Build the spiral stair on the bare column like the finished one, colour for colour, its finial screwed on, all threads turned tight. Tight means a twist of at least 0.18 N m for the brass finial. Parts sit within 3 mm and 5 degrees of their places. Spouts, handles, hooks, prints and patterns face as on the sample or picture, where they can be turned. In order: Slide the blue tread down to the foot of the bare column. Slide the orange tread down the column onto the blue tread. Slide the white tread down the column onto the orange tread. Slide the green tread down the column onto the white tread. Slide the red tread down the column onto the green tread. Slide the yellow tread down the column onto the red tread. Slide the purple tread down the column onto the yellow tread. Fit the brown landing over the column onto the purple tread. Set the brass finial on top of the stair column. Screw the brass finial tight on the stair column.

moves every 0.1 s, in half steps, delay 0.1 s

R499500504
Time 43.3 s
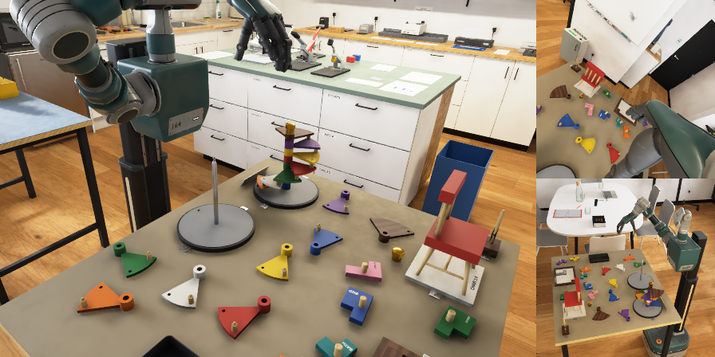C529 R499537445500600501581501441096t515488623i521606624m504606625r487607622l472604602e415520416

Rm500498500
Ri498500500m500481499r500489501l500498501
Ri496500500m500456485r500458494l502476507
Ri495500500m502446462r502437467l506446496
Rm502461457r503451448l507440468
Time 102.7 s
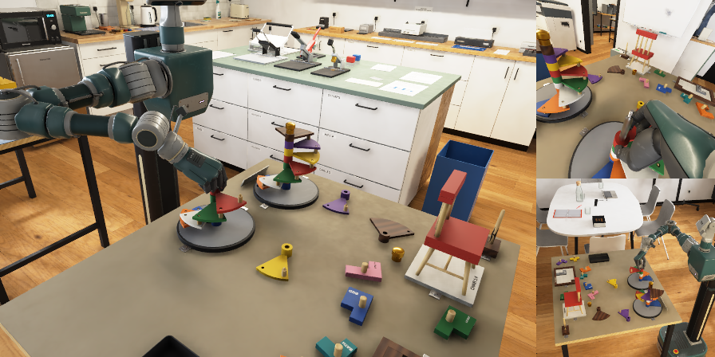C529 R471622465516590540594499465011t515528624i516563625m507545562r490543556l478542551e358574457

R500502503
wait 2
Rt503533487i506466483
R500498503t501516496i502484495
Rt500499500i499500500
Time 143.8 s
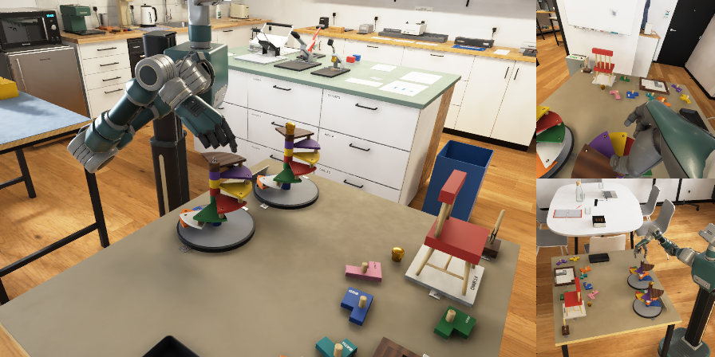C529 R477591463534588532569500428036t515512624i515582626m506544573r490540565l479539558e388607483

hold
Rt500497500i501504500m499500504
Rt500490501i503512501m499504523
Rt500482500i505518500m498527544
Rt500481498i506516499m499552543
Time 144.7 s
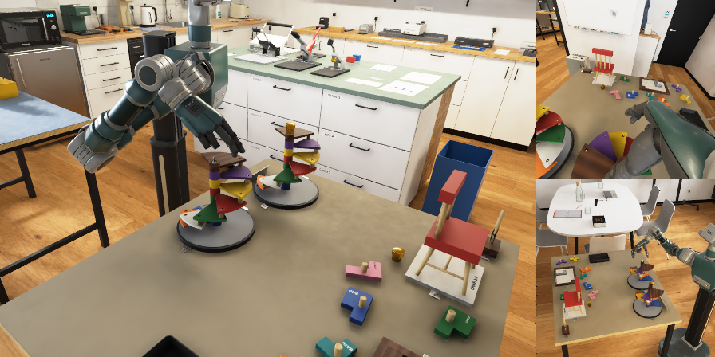C529 R477591463534588532569500428096t515488623i524605625m506602625r490540566l479539559e388607483

Rm500502500
R505500501t500508502i500497501m500496500
R520504498498502501500t500514502i500491501m500490500
R541512494498506504500t500515501i500488501m500488500
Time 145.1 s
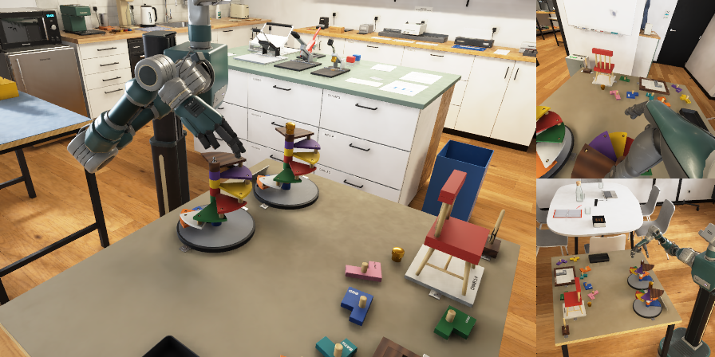C529 R478591463534588532569500428096t515492624i524603625m506604625r490540566l479539559e388606482

R573524487495512508500t500511500i500489500m500488500e522468463
R601534482492516510500t500509499i500490499m500488500e538454447
R617538477492520510500t500505500i500490500m500489500e551440437
R621540477492520510500t500506500i500496500m500495500e565428433
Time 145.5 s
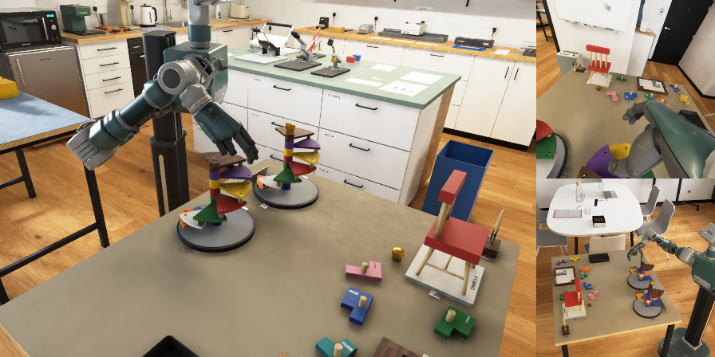C529 R494596459532591526563500422065t515507624i524587625m506587625r490540566l479539559e396597472

R623540476490520511500t500502500m500499500e583422432
R623542476491520512500t500510499i500496499m500497499r500500499l500500499e595420437
R622540474491522512500t500501500i500498500m500498500r500500501l500500501
R620540475493522511500t500507500i500496500m500495500r500500499l500500499
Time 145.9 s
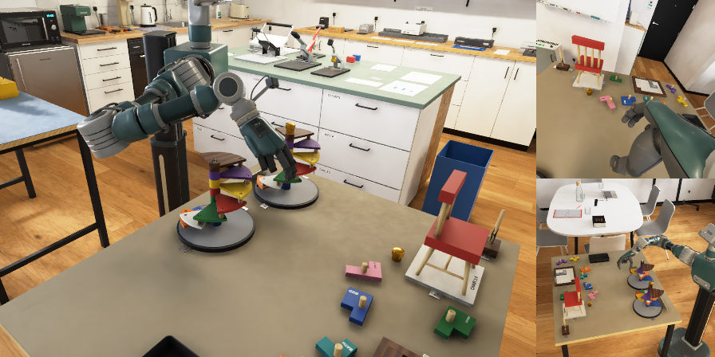C529 R519605454527595517551501414052t515515624i524582625m506583625r490540565l479539559e416580459

R621540477493522511500t500497500i500500501m500500501r500500501l500500501
R620540475493520511500m500501500
R620540475493520511500i500501500e646436499
R620538475493522511500
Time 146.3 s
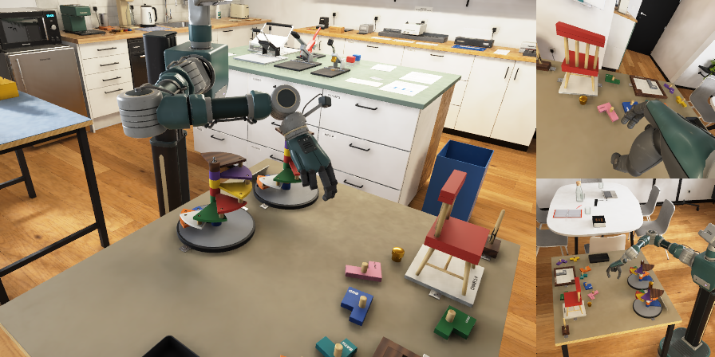C529 R543614448520597510538502408053t515513624i524582626m506582625r490540566l479539560e444565455

R621536472493522511500
R620540475495520512500
R614540476495520512500
R606542479495520512500
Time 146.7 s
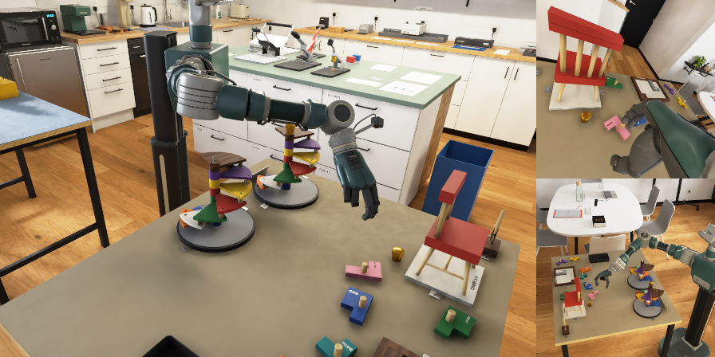C529 R568623442512599505525502403055t515512624i524582626m506582625r490540566l479539560e476561464

R588546483497518511500
R566552486498516508500
R551552488498516508500
R534548494497514507500
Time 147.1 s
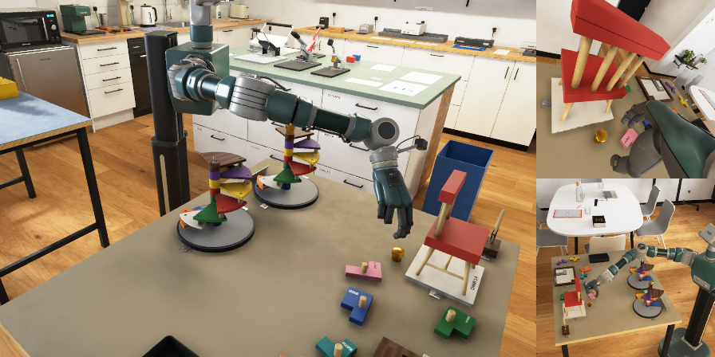C529 R585634438504600502513502401055t515512624i524582626m506582625r490540566l479539560e500569479

R519542500499510505500
R504526500
R498510501
hold
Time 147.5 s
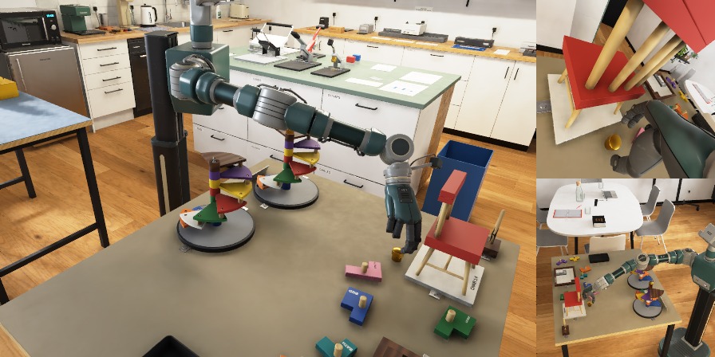C529 R589641438500600502507502400055t515512624i524582626m506582625r490540566l479539560e507576487

hold
hold
hold
R494496506
R491496505
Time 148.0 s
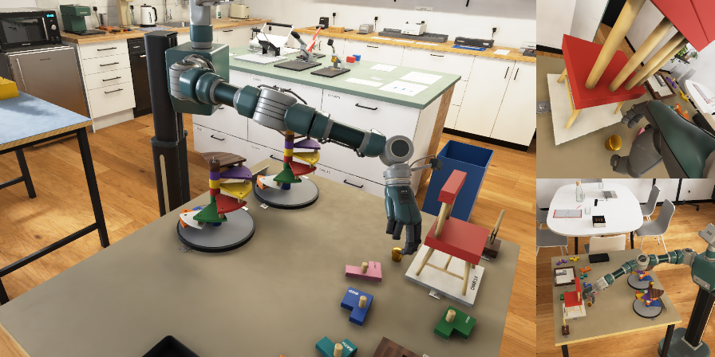C529 R589641437501600502507502400055t515512624i524582626m506582625r490540566l479539560e507576487

R491496505
hold
R496498505
hold
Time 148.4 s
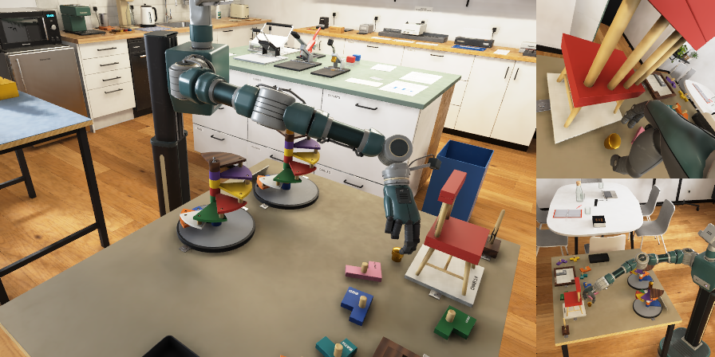C529 R589641438501600502507502400055t515512624i524582626m506582625r490540566l479539560e506575486

R495500503t500503500i500497500m500497500
R497514502498500501500t500506500i500495500m500495500
R498530504i500495500
R499538505t500504500i500495500m500495500
R498536504t500503500i500494500m500495500
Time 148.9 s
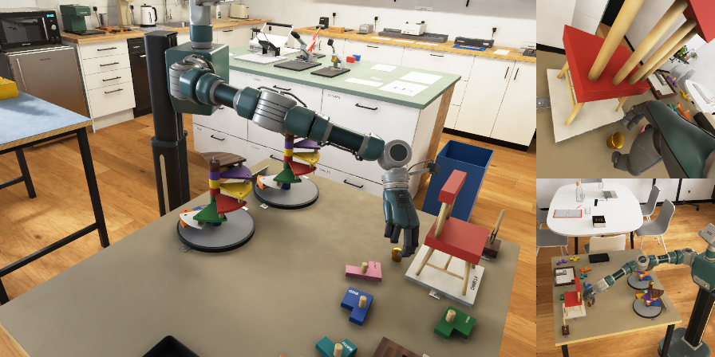C529 R589647438500600501507501400044t515518624i524576626m506577625r490540566l479539560e508579488

R496522505t500503500i500494500m500495500
Rt500503500i500494500m500495500
R494496501t500503500i500494500m500495500
Rt500504500i500494500m500495500
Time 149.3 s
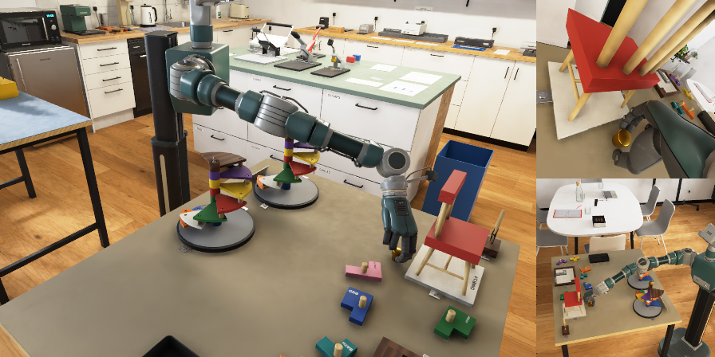C529 R589650438500600501507501400033t515521624i524568626m506570625r490540566l479539560e509581489

R496498505500502500500i500494500m500495500
Rt500504500i500494499m500495500
Rt499504500i500499499m500495500
Rt500499500m500495500
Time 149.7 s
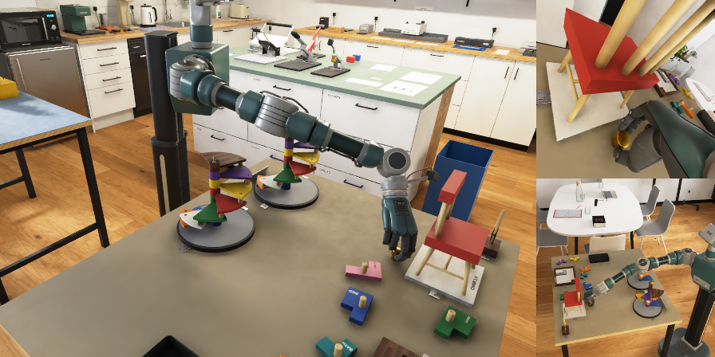C529 R589650438500600501506501400025t515524624i524564625m506564625r490540566l479539560e509581489

Rt500501500i499498500m500499500
Rt501511498i499493499m500496498r500500498l500500498
Rt501518496i499491498m500494497r500500497l501500497
Rt501520494i499491497m500493496r500500497
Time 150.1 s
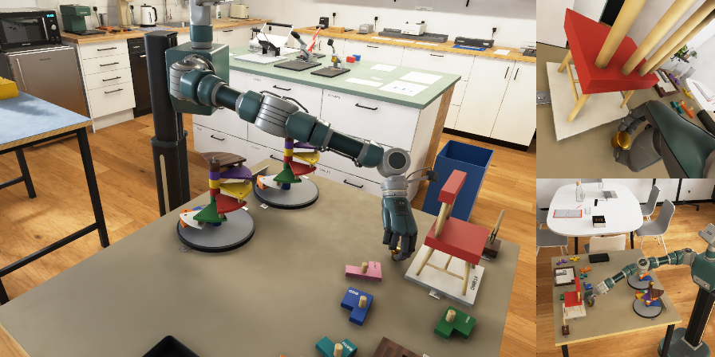C529 R589650438500600501506501400023t515525624i524563626m506563625r490540565l479539558e509581489

Rt502521494i498490497m499492497r500500497l501501497
Rm499491496r500500497
R495494503t502521494i498489496r500500497l500500498
R495478503r500500497l500500498
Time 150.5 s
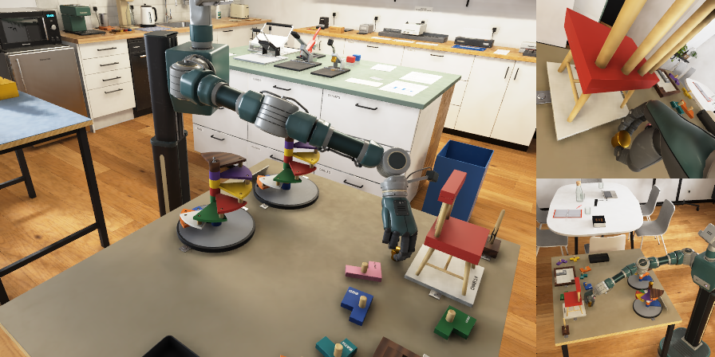C529 R589650438500600501506501400022t515526624i524563625m506563625r490540561l479540555e509581489

R493454504t503522493i498488496l500500498
R480420514t503524492i498488496m500490496r500501497l500501498
R467396527500498500500t503527491i498486495m500489495l500501498
R459380529500490500500m500488495r500501498l500501498
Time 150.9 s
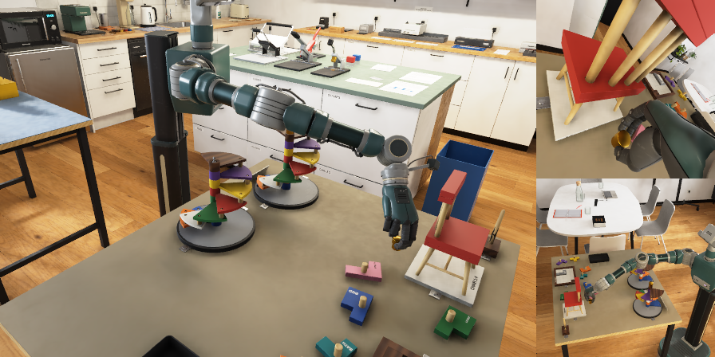C529 R586636440500600501506501400021t515526624i524563625m506563625r490541558l479541552e502570481

R462374530500480500500r500501498
R468372528500470500500l500501499e434428460
R471372529500462500500
R466374529501458502500r499502499
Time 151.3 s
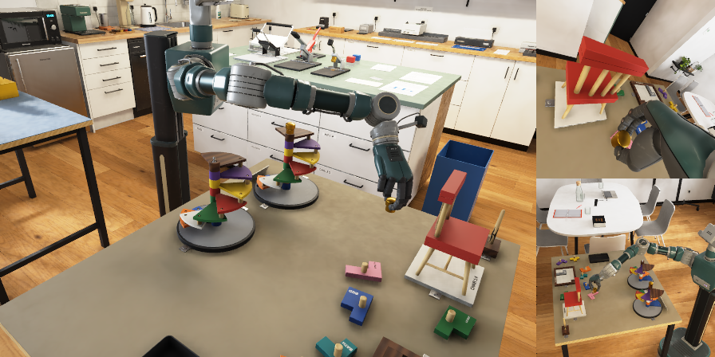C529 R579610445501600500526500403021t515526624i524563625m506562625r490542556l478542551e488554471

R459378533501454502500
R446390546502452499500
R430408558502452499500
R417434568500454500500
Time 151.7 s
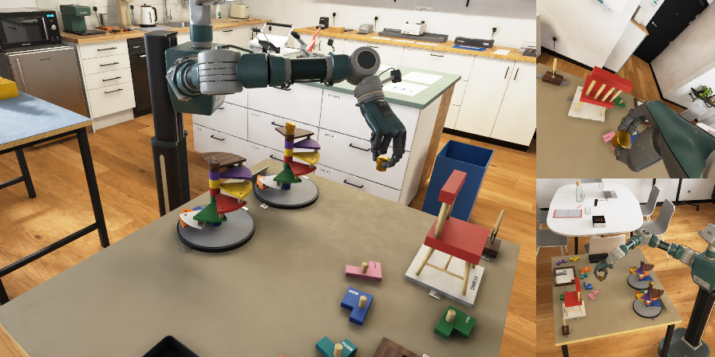C529 R568588454501600501556500417021t515526624i524563625m506562625r490543556l478542551e470548464

R415454569501458502500
R433474559501468502500
R456484540501480502500
R478494522
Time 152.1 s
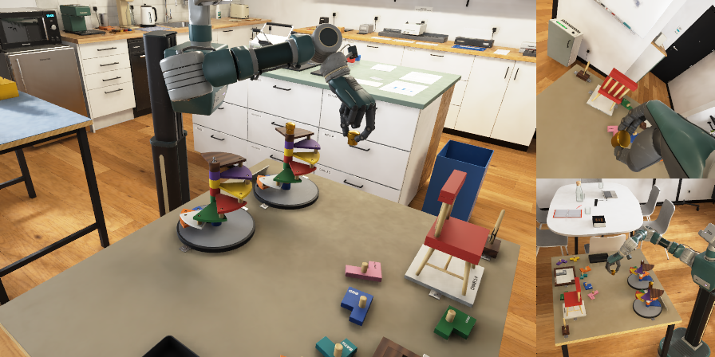C529 R554581465500600500574500433021t515526624i524563625m506562625r490543556l478542551e457550460

hold
R498500504502500499500
hold
hold
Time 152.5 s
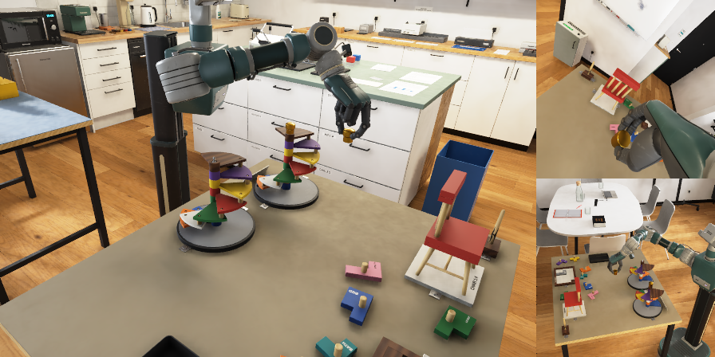C529 R553581465501600501575500433021t515526624i524563625m506562625r490543556l478542551e456551459

hold
hold
R499498503
R501498502t504527490i497485494m499489495
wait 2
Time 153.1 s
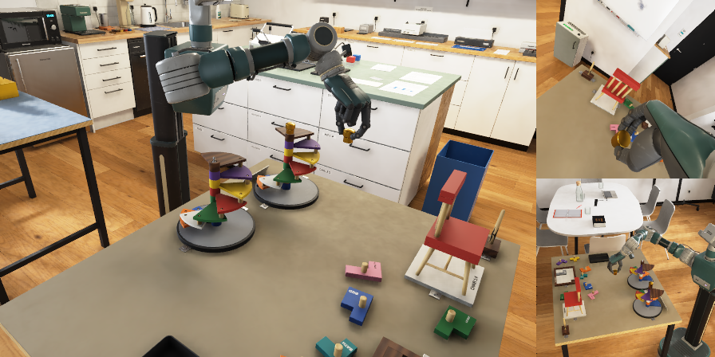C529 R554581465500600501575500433021t515527624i524563625m505563625r490543556l478542551e456551459

hold
B498498500
B491492500
B481483500
